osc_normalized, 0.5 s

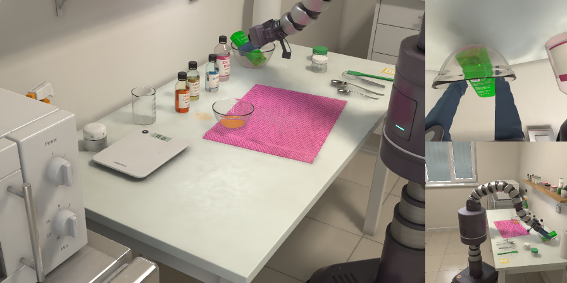R 375 -691 812, 50 -63 -59, 78 63 0, 80. Camera 955 1206 1495, -21 -85 -48, -97 23 3

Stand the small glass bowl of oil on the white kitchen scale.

[-0.066, 0.091, 0.246, 0.000, 0.000, 0.000, -0.38]
